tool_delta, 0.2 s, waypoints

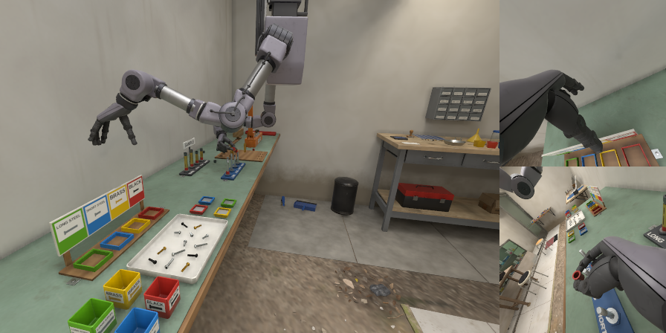R -94 331 1349, 79 42 -45, -56 19 -81, 5, tips 16 32 124, 22 60 125, 5 45 63, -12 43 56, -28 41 51. L -459 181 813, 0 100 0, 100 0 -3, 96, tips 15 12 123, 26 -105 124, 5 -106 125, -16 -106 122, -40 -102 103. Base. Camera 464, 1 31 95, 100 -2 0

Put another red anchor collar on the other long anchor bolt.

R502510501499499499495t502509498i499491497m500500501r500499500l500500500 L500500500
